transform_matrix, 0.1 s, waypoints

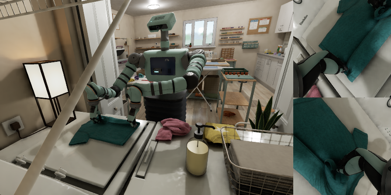R 494 -286 40, -48 0 -88, 88 1 -48, 0, tips 12 33 104, 18 43 105, 3 44 106. L 459 -59 39, -47 1 -88, -87 14 47, 0, tips 11 -45 102, 18 -40 104, 3 -44 104. Base. Camera 1094 303 470, -86 -38 -35, -38 92 -6
right matrix: -0.007 0.876 -0.482 0.494 1.000 0.007 -0.003 -0.286 0.001 -0.482 -0.876 0.040; gripper: 0.000; thumb: 0.012 0.033 0.104; index: 0.018 0.043 0.105; middle: 0.003 0.044 0.106
left matrix: -0.127 -0.874 -0.469 0.459 -0.990 0.139 0.008 -0.059 0.058 0.465 -0.883 0.039; gripper: 0.000; thumb: 0.011 -0.045 0.102; index: 0.018 -0.040 0.104; middle: 0.003 -0.044 0.104
base: 0.000 0.000 0.000

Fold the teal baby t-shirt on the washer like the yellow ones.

right matrix: -0.007 0.838 -0.545 0.496 1.000 0.007 -0.003 -0.285 0.001 -0.545 -0.838 0.040; gripper: 0.032; thumb: 0.013 0.014 0.104; index: 0.018 0.064 0.105; middle: 0.003 0.060 0.105
left matrix: -0.124 -0.847 -0.517 0.461 -0.990 0.140 0.007 -0.059 0.066 0.513 -0.856 0.039; gripper: 0.023; thumb: 0.013 -0.020 0.104; index: 0.018 -0.057 0.106; middle: 0.003 -0.057 0.105
base: 0.000 0.001 0.000
